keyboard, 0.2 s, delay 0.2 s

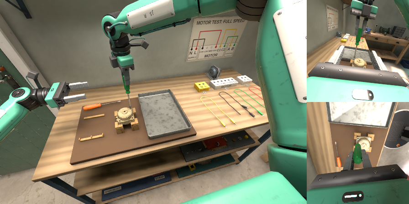R -117 303 464, -1 100 1, 49 1 -87, 21. L -291 323 421, 97 -2 26, 26 0 -97, 75. Base. Camera 582, 0 68 73, 100 0 0

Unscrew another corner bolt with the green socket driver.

R> a1 f8 s1 e1 x21
